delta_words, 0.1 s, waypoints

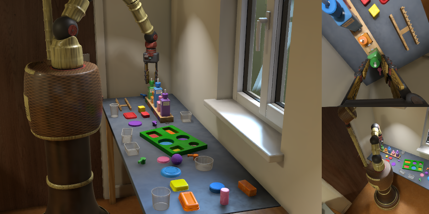R -62 702 2639, 0 100 0, -96 0 28, 39. Camera 1633, 0 32 95, 100 0 0

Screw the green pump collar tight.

R left 1 ccw 42
